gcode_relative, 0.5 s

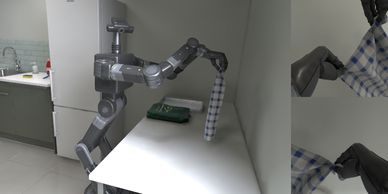R 677 -40 1305, 48 3 -88, 88 5 48, 0, tips 15 36 125, 21 50 126, 3 51 127, -13 47 121, -27 49 109. L 675 162 1278, 43 -21 -88, -79 39 -48, 0, tips 14 -36 126, 21 -50 125, 3 -51 126, -12 -47 121, -28 -49 109. Base. Camera 629 -1311 1450, -29 92 -26, 95 31 4

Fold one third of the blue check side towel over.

T1 G91 G1 X5.5 Y-12.3 Z-2.2 A-0.2 B0.0 C-15.4 S0.0
T2 G91 G1 X5.5 Y-13.3 Z-2.1 A0.0 B0.2 C-3.0 S0.0
